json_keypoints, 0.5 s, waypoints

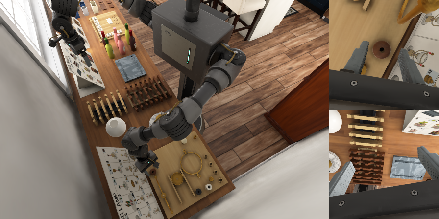R 483 -345 419, 0 0 -100, 0 -100 0, 110. L 595 262 76, 3 41 -91, 100 -7 0, 52. Base. Camera 678 430 1079, -36 -33 -87, -69 72 0
{"right": {"points": [482.8, -344.7, 538.5, 482.8, -279.7, 418.5, 482.7, -409.7, 418.5]}, "left": {"points": [591.7, 213.1, 185.6, 631.3, 259.3, 76.1, 559.0, 264.6, 76.1]}, "base": [0.0, 0.0, 0.000]}

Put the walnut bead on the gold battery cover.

{"right": {"points": [482.9, -344.7, 538.5, 482.9, -279.6, 418.6, 482.8, -409.6, 418.5]}, "left": {"points": [591.3, 213.5, 137.5, 630.9, 259.7, 27.9, 558.6, 264.9, 28.0]}}
